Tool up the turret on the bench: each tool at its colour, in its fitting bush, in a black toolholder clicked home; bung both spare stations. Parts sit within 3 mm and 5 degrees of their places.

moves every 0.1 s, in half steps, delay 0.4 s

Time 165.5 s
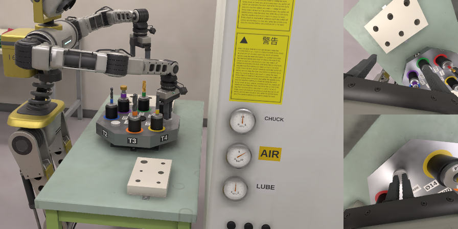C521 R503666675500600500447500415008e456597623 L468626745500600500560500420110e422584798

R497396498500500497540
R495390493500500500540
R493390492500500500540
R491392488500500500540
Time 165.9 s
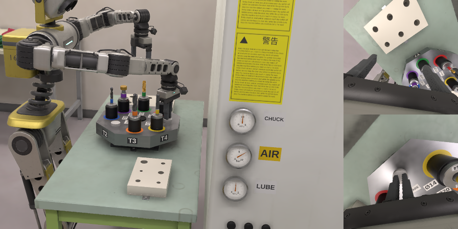C521 R503662675500600500447500415008e456592621 L469627745500600500560500420110e422584798

R485394480500500500531
R481396472
R473402463
R464412452e481448450
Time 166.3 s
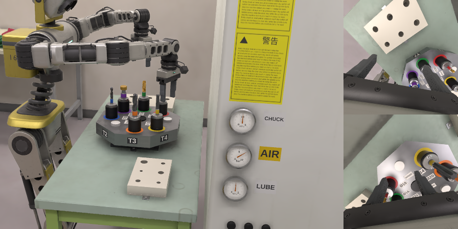C521 R501636673501600500447500415089e456580617 L469627745500600500560500420110e422584798

R453432437e476458430
R445454424e470472412
R440482415
R437506412
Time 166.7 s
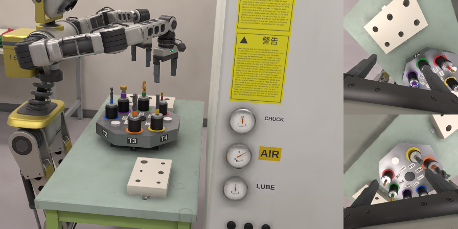C521 R497617667501600500447501415110e452569608 L469627745500600500560500420110e422584798

R437524415
R439536416
R439544416
R440548417
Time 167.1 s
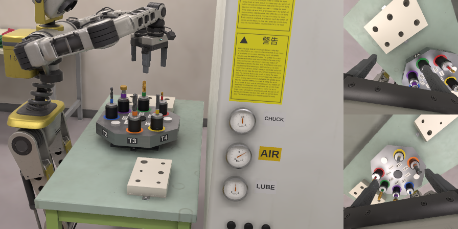C521 R485609651501600500447501415110e445565587 L469627745500600500560500420110e422585798

R442548419
R442548421e430530430
R449540429e430524440
R457528441e439516457
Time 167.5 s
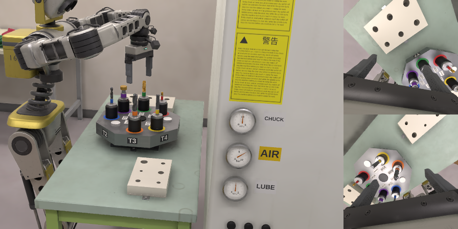C521 R471616633501600500447501415110e434571568 L469627745500600500560500420110e422585798

R471516462e460514473
R485508480e478510485
hold
hold
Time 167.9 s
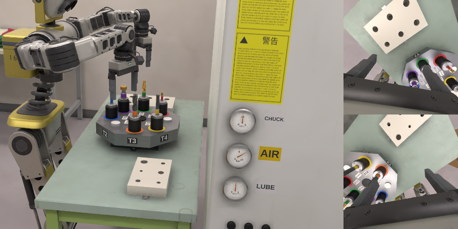C521 R460625617501600500447501415110e419577555 L469627745500600500560500420110e422584798

hold
hold
hold
hold
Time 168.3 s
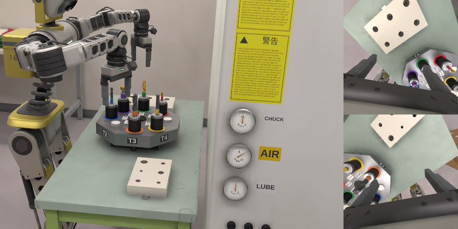C521 R457627613501600500447500415110e416578553 L469627745500600500560500420110e422584798

hold
hold
hold
hold
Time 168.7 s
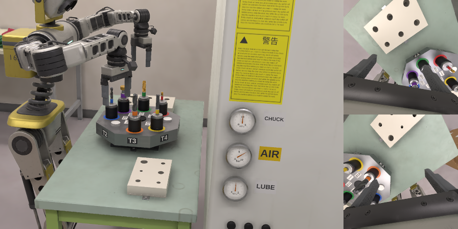C521 R457627613500600500447500415110e416578553 L469627745500600500560500420110e422584798

hold
hold
hold
hold
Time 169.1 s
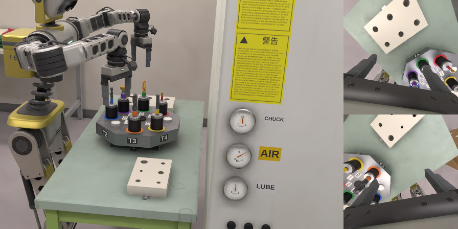C521 R457627613500600500447500415110e416578553 L469627745500600500560500420110e422584798

done
